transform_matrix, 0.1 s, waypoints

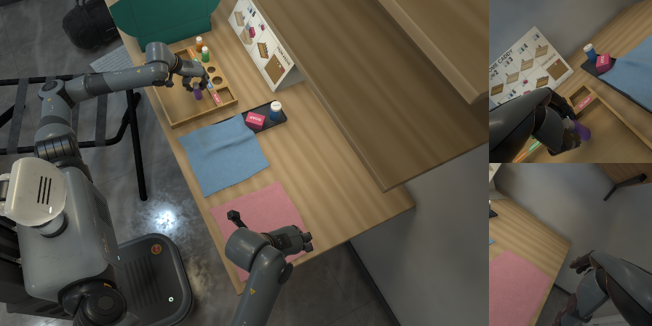R 536 -218 263, 0 0 -100, 100 0 0, 96, tips 17 -13 122, 29 106 123, 6 107 125, -18 107 121. L 519 464 75, 0 0 -100, -100 -1 0, 24, tips 17 -26 123, 25 -66 124, 6 -66 124, -13 -40 64. Base. Camera 352 -384 1207, 17 39 -90, 93 -37 2
right matrix: 0.000 1.000 -0.001 0.536 1.000 0.000 0.000 -0.218 0.000 -0.001 -1.000 0.263; gripper: 0.096; thumb: 0.017 -0.013 0.122; index: 0.029 0.106 0.123; middle: 0.006 0.107 0.125; ring: -0.018 0.107 0.121
left matrix: 0.009 -1.000 0.005 0.519 -1.000 -0.009 -0.003 0.464 0.003 -0.004 -1.000 0.075; gripper: 0.024; thumb: 0.017 -0.026 0.123; index: 0.025 -0.066 0.124; middle: 0.006 -0.066 0.124; ring: -0.013 -0.040 0.064
base: 0.000 0.000 0.000

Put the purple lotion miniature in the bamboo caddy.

left matrix: 0.012 -1.000 0.004 0.520 -1.000 -0.012 -0.014 0.463 0.014 -0.004 -1.000 0.082; gripper: 0.009; thumb: 0.017 -0.033 0.122; index: 0.025 -0.063 0.123; middle: 0.006 -0.063 0.123; ring: -0.013 -0.040 0.060
